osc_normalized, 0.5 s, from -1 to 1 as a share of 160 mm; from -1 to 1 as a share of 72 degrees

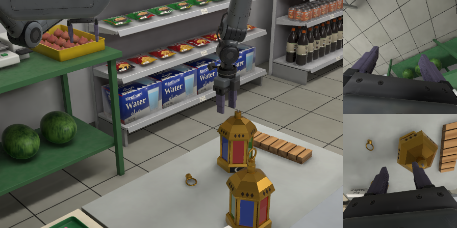R 129 -535 266, 0 0 -100, 66 -75 0, 56. L 534 -2 427, 0 0 -100, 0 100 0, 94. Base. Camera -1435 -239 998, 90 -5 -43, -7 -100 -3

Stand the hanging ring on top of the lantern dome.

[-0.333, 0.539, -0.307, 0.001, -0.002, -0.169, -0.18, 0.000, 0.000, 0.000, 0.000, 0.000, 0.000, -1.00, 0.000, 0.000, 0.000]
